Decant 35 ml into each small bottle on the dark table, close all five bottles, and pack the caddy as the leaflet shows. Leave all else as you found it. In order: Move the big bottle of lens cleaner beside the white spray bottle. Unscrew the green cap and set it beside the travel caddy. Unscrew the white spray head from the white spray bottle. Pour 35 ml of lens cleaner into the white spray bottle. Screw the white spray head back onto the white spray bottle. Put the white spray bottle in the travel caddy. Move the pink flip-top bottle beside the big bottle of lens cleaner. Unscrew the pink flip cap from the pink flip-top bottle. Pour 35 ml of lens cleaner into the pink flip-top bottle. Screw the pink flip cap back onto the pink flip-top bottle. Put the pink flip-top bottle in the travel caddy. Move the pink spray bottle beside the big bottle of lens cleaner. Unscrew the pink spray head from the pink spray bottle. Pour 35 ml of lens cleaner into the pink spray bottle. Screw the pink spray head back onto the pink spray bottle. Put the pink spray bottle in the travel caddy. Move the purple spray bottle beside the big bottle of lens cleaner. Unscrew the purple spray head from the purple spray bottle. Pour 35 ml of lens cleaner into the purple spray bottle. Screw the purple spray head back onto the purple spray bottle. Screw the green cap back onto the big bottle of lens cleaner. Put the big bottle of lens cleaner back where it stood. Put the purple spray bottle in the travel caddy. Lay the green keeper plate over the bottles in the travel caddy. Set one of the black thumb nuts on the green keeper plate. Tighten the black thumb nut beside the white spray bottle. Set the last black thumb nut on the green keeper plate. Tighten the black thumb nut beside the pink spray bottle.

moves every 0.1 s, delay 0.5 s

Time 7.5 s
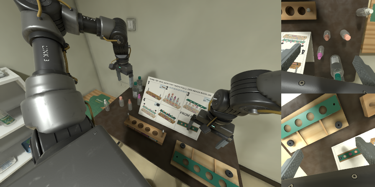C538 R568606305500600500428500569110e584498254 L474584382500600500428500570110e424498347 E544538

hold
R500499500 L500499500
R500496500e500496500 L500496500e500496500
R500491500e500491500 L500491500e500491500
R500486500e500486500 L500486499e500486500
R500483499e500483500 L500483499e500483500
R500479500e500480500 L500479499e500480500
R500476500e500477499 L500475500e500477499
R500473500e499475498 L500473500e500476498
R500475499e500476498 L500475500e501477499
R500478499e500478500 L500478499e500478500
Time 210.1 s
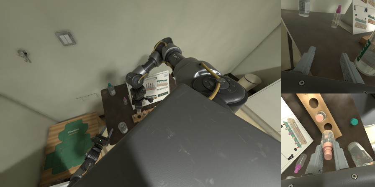C554 R495668334500600500506500400021e533572374 L433706308529522593596500470053e413639202 E456554

R500526500e499514494
R500517499
R500512500
R500509499
hold
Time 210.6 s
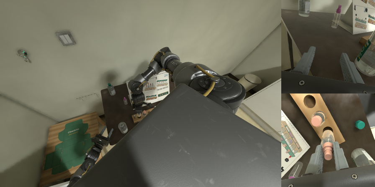C554 R495685334500600500506500400021e534583371 L433706308529522593596500470053e413639202 E456554

R500503500
hold
hold
hold
hold
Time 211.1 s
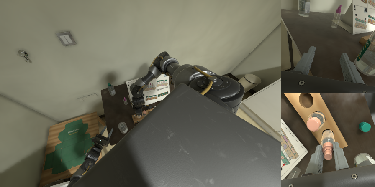C554 R495693334500600500506500400021e533589369 L433706308529522593596500470053e413639203 E456554

R501501500
R501499501
R502498501
R501499500
R500501500
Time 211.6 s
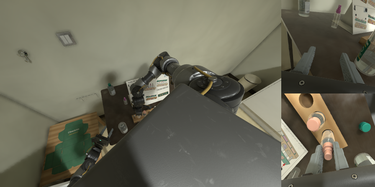C554 R495693335500600500506500400021e534589369 L433706308529522593596500470053e413639203 E456554

R500504500
hold
hold
hold
R500507499
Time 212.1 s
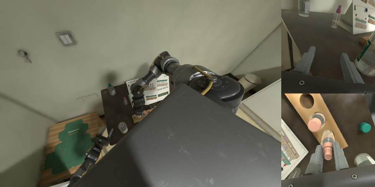C554 R496693335500600500506500400021e534588369 L433706308529522593596500470053e413639202 E456554

R500513499500500500517
R500511500
hold
hold
hold
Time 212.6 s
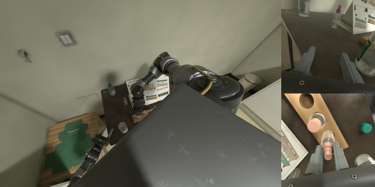C554 R496694335500600500506500400021e534589369 L433706308529522593596500470053e413639202 E456554

hold
R500498500
R500489500
R500478500
R498468501500499500500e497479508
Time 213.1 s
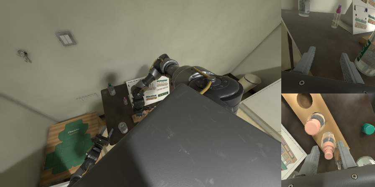C554 R496697335500600500506500400038e534591368 L433706308529522593596500470053e413639202 E456554

R493465503500498500514e493476509
R482471510500498500500e486478506
R471481516500497499500
R460488522500496499500
R456492525500495500500
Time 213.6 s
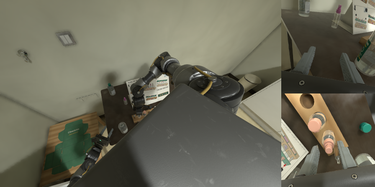C554 R496691335500600500506500400038e535589369 L433706308529522593596500470053e413639202 E456554

R456495529500495500500
R459498532500495500500
R464503537500495500500e476494495
R470508540500495500500e478497494
R479512543501495501500e482502494
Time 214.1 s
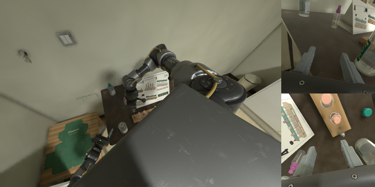C554 R480679344500600500513500401052e524578371 L433706308529522593596500470053e413639202 E456554

R487515541501495501500
R494514534501496501500
R498511524
R500506512501499500500
hold
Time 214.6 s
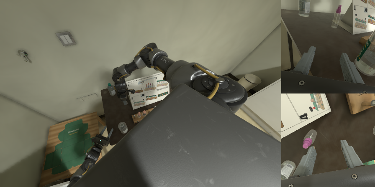C554 R463681361500600499521499402052e513576369 L433706308529522593596500470053e413639202 E456554

hold
R500500500500500500500
hold
hold
R499508499
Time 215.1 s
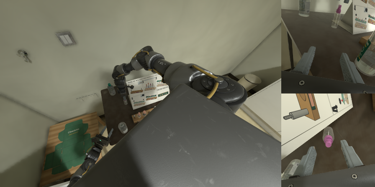C554 R461687374500600500526500403052e509579366 L433706308529522593596500470053e413639202 E456554

R499516498
R499522498
R499522500
R500519500
R500513500
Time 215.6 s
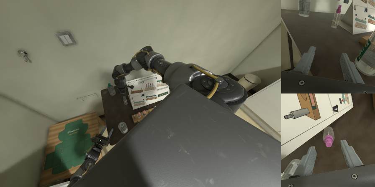C554 R461688374500600500526500403052e508580366 L433706308529522593596500470053e413639202 E456554

R500507500
R500502500
hold
R500500500500500500460
R500500500
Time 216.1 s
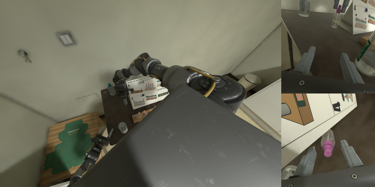C554 R460697373500600500526500403052e505587362 L433706308529522593596500470053e413639202 E456554

hold
hold
hold
hold
hold
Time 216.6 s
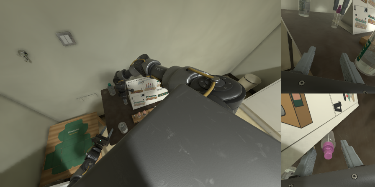C554 R460698374500600500526500403048e505588361 L433706308529522593596500470053e413639202 E456554

hold
R499490498500502500500
R498481494500504500500
R493480484500508500500
R488486472500511500500e495494501
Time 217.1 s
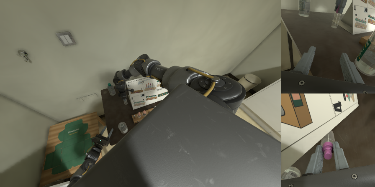C554 R460698373500600500526500403021e505588361 L433706308529522593596500470053e413639202 E456554

R483494460500513500500e488500495
R480498454500514500500
R479500451499515500500
R478500450499515500500
R479500452500515500500
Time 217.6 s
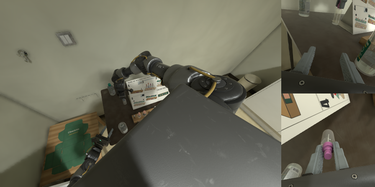C554 R458692369500600500518500402021e506584363 L433706308529522593595500470053e413639202 E456554

R480500452500516500500
R479501451500516500500
R479501452500515500500e474510475
R481500455500514500500
R484501462500512500500 L500500501
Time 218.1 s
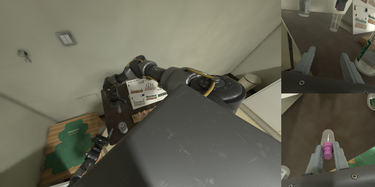C554 R447691343500600500489500401021e497589356 L433706308529522593596500470053e413639202 E456554

R489509473500510500500 L502502507
R494516485500507500500 L505503514
R498518495500504500500 L507504520
R499514499 L508505523
R500508500 L507505520
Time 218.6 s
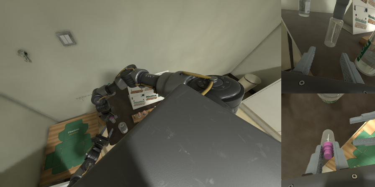C554 R437691319500600500464500407021e485595345 L433706308529522593596500470053e413639203 E456554

L505503515
L502502508
hold
hold
L500500500500500500469
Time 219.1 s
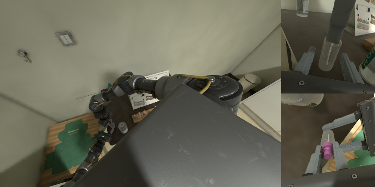C554 R435698315500600500457500410021e483599338 L436708317529522593595500470053e419639213 E456554

hold
hold
hold
hold
hold
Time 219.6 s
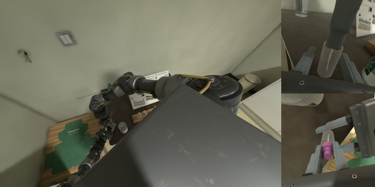C554 R435698315500600500457500410021e483599339 L436709320529522593595500470053e421639216 E456554

hold
hold
R501500500499479500500
R501500500499457500500e491487502
R501500500500446499500
